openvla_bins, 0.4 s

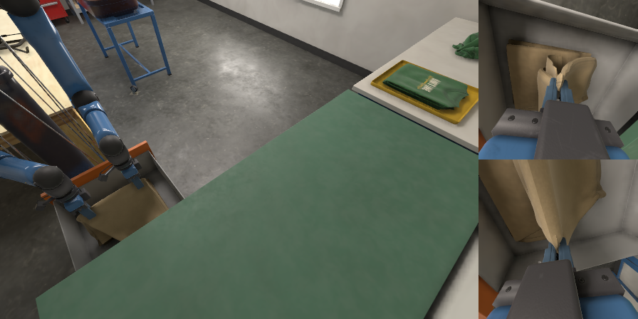R -583 214 857, 12 70 70, 63 49 -60, 9. L -429 106 937, 11 70 71, 63 50 -59, 10. Base. Camera 970, -2 -61 -79

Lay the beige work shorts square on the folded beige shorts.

126 129 133 129 127 129 12 125 128 134 128 128 128 14 128 128 128
